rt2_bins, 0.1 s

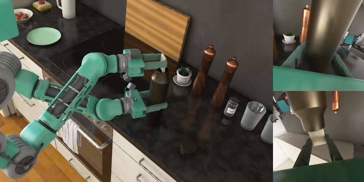R 571 -331 323, 83 -56 0, 56 83 -9, 41. L 585 -344 131, 89 -46 1, -46 -89 1, 70. Base. Camera -123 -775 906, 58 46 -67, 68 -73 8

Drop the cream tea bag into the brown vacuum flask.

0 128 127 128 133 124 128 155 128 128 128 128 128 128 106 128 128 128
